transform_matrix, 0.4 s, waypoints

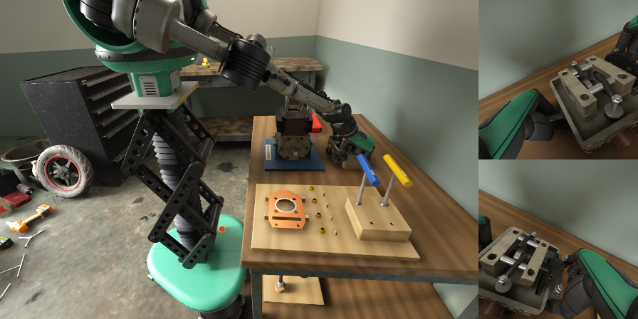R 638 -1 807, 0 22 -98, 100 -6 -2, 41, tips 13 11 124, 12 90 127, 7 45 63, -10 43 56, -22 42 51. L 638 157 773, -2 -29 -96, -100 4 1, 0, tips 8 -55 118, 19 -40 120, 6 -46 61, -10 -43 56, -22 -42 51. Base. Camera 313 -736 1242, -11 85 -51, 99 9 -6
right matrix: 0.065 0.998 -0.003 0.638 0.973 -0.063 0.222 -0.001 0.221 -0.017 -0.975 0.807; gripper: 0.041; thumb: 0.013 0.011 0.124; index: 0.012 0.090 0.127; middle: 0.007 0.045 0.063; ring: -0.010 0.043 0.056; little: -0.022 0.042 0.051
left matrix: -0.033 -0.999 -0.017 0.638 -0.955 0.037 -0.294 0.157 0.295 0.007 -0.956 0.773; gripper: 0.000; thumb: 0.008 -0.055 0.118; index: 0.019 -0.040 0.120; middle: 0.006 -0.046 0.061; ring: -0.010 -0.043 0.056; little: -0.022 -0.042 0.051
base: 0.000 0.000 0.000

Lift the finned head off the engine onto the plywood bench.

right matrix: 0.017 1.000 0.012 0.637 0.975 -0.020 0.222 0.010 0.222 0.008 -0.975 0.816; gripper: 0.026; thumb: 0.016 0.058 0.109; index: 0.018 0.043 0.120; little: -0.021 0.042 0.051
left matrix: -0.049 -0.999 -0.023 0.641 -0.954 0.054 -0.294 0.151 0.294 0.007 -0.956 0.782; thumb: 0.020 -0.086 0.097; index: 0.025 -0.011 0.097; middle: 0.006 -0.045 0.063; little: -0.021 -0.041 0.052
